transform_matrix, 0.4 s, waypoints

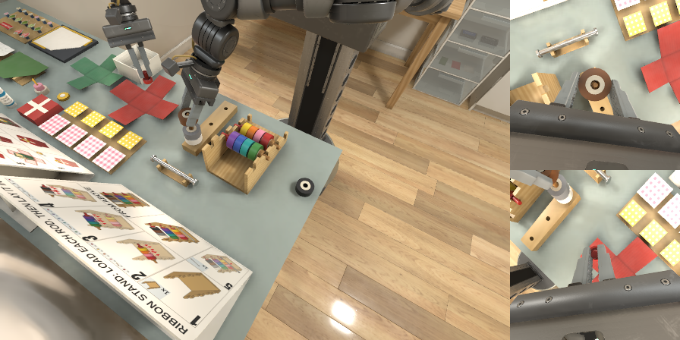R 582 -275 983, 23 39 -89, 87 -50 0, 10. L 610 -96 956, 40 -23 -89, -50 -87 0, 48. Camera 903 304 1437, -45 -29 -84, -58 81 3
right matrix: 0.445 0.867 0.225 0.582 0.772 -0.499 0.395 -0.275 0.454 -0.002 -0.891 0.983; gripper: 0.010
left matrix: 0.771 -0.498 0.396 0.610 -0.444 -0.867 -0.225 -0.096 0.456 -0.002 -0.890 0.956; gripper: 0.048

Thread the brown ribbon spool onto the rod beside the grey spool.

right matrix: 0.447 0.866 0.223 0.582 0.771 -0.500 0.395 -0.275 0.454 -0.005 -0.891 0.982; gripper: 0.000
left matrix: 0.770 -0.505 0.390 0.609 -0.454 -0.863 -0.223 -0.096 0.449 -0.006 -0.893 0.922; gripper: 0.038
